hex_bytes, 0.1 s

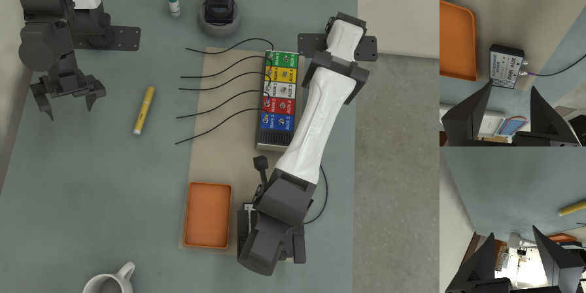R -327 823 328, 2 76 -65, 86 31 39, 75. L 93 868 91, 3 97 -23, 100 -3 -1, 75. Camera 929, -1 96 29, 100 1 0

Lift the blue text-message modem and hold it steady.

8008008008008008000007F37F68187F97F781B000
